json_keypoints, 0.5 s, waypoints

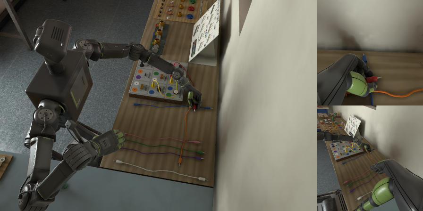R 323 -280 378, -31 39 -87, 77 64 1, 96, tips 15 -12 123, 21 106 124, 4 106 125, -13 107 122, -28 104 102. L 675 209 13, 12 -70 -70, -99 -17 0, 8, tips 16 -31 125, 15 -64 125, 6 -43 74, -10 -40 66, -21 -39 60. Base. Camera 588 -704 1247, -8 58 -81, 98 18 2
{"right": {"points": [360.3, -325.7, 481.8, 278.1, -316.6, 377.2, 367.4, -242.5, 377.9], "thumb": [14.9, -12.1, 123.1], "index": [21.1, 105.7, 124.2], "middle": [4.0, 106.3, 125.3], "ring": [-12.5, 106.7, 121.6], "little": [-28.1, 104.4, 102.2]}, "left": {"points": [660.7, 293.1, 97.6, 661.5, 206.7, 13.2, 688.9, 211.4, 13.3], "thumb": [16.2, -30.9, 124.6], "index": [15.3, -64.2, 125.4], "middle": [6.5, -43.2, 74.4], "ring": [-10.2, -40.4, 66.2], "little": [-21.4, -38.7, 59.6]}, "base": [0.0, 0.0, 0.000]}

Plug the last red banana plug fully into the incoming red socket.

{"right": {"points": [360.3, -325.5, 481.9, 278.2, -316.5, 377.4, 367.4, -242.4, 377.9], "thumb": [14.9, -12.0, 123.1], "index": [21.1, 105.6, 124.3]}, "left": {"points": [655.6, 291.2, 95.6, 660.1, 205.5, 11.0, 679.8, 208.9, 11.1], "thumb": [15.2, -37.5, 123.7], "index": [15.9, -56.7, 124.9], "middle": [6.4, -43.2, 73.9], "ring": [-10.2, -40.5, 66.3], "little": [-21.7, -39.4, 58.8]}, "base": [0.1, 0.1, 0.000]}
